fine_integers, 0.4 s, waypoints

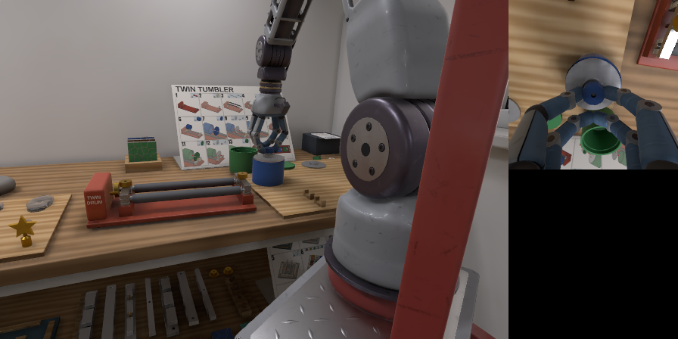R 707 -261 108, 6 -2 -100, 39 92 0, 22, tips 18 -18 146, 18 20 146, -18 5 141, -18 -6 141. Base. Camera 205 420 290, 60 -75 -28, -78 -63 3
70696,-26103,10826,6129,30169,-168,2159,1801,-1796,14601,1842,1964,14566,-1842,506,14096,-1842,-610,14116,0,0,0

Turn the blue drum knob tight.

69520,-27083,10741,19096,24280,-687,756,1894,-931,14373,1842,671,14246,-1842,823,14244,-1842,-892,14267,0,-2,0
